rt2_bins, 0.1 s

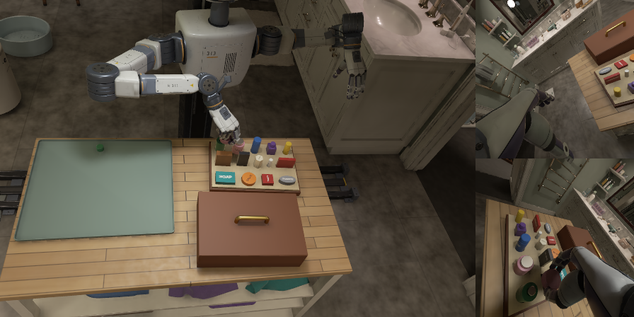R 426 -65 143, 0 0 -100, 83 55 0, 35, tips 15 22 124, 24 71 125, 6 73 125, -10 43 56, -22 42 50. L 400 391 299, 0 0 -100, -100 0 0, 96, tips 15 12 123, 21 -106 124, 4 -106 125, -13 -107 122, -28 -104 102. Base. Camera 1244 -475 1153, -55 32 -77, 33 93 15

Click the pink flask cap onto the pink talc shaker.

0 126 140 124 127 128 133 201 128 128 128 128 128 128 128 128 128 128 128 128 128 128 128 128 128 128 128 128 128 0 128 128 128 128 128 128 128 128 128 128 128 128 128 128 128 128 128 128
